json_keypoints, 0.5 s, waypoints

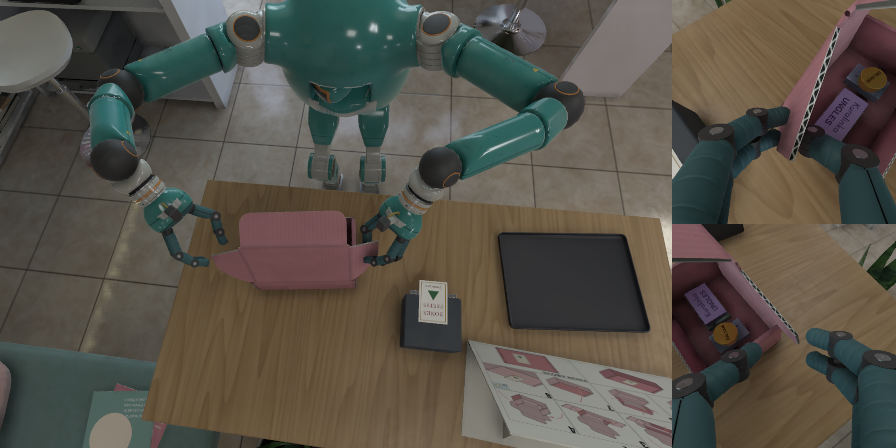R 642 -223 185, 42 55 -73, 84 -54 8, 38, tips 0 -28 145, 12 27 147, -12 27 147. L 623 102 145, 49 -46 -74, -72 -69 -5, 0, tips 0 9 144, 12 -2 144, -12 -9 145. Base. Camera 846 89 891, -36 -8 -93, -8 100 -5
{"right": {"points": [592.0, -288.3, 271.8, 618.0, -207.1, 182.4, 666.6, -238.7, 186.8], "thumb": [0.0, -28.2, 145.4], "index": [11.5, 27.0, 146.7], "middle": [-11.5, 27.1, 146.6]}, "left": {"points": [563.8, 157.6, 233.3, 615.6, 95.0, 144.4, 630.0, 108.7, 145.4], "thumb": [0.0, 9.2, 144.1], "index": [11.5, -2.1, 143.5], "middle": [-11.5, -8.8, 145.2]}, "base": [0.0, 0.0, 0.000]}

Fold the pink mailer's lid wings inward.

{"right": {"points": [611.4, -267.4, 243.8, 643.6, -191.2, 154.5, 678.3, -213.6, 157.5], "thumb": [0.0, -19.3, 144.4], "index": [11.5, 19.3, 145.7], "middle": [-11.5, 19.4, 145.6]}, "left": {"points": [564.0, 157.6, 232.1, 615.7, 94.8, 143.3, 630.2, 108.6, 144.2], "thumb": [0.0, -11.7, 132.3], "index": [11.5, 15.9, 132.7], "middle": [-11.5, 3.2, 140.3]}}
